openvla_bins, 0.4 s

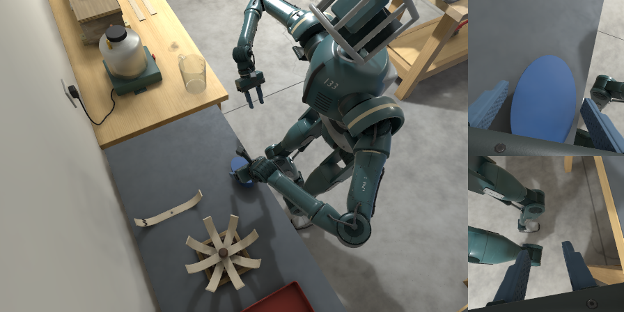R 93 -221 1309, 30 84 46, -85 45 -26, 40. L 34 46 1173, -30 0 95, 84 -48 27, 90. Base. Camera 1093, -1 -51 -86

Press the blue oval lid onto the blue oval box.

128 128 128 128 128 128 93 136 120 87 128 128 128 255 128 128 128
